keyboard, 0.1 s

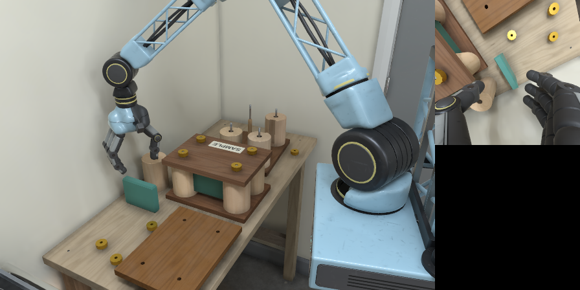R -266 574 1015, 0 100 0, -88 1 -47, 84, tips 0 -60 176, 30 47 178, 0 47 178, -30 47 178. Base. Camera 754, -1 47 88, 100 3 0

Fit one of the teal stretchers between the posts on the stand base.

> f8 q6 x13 thumb 0 3 0
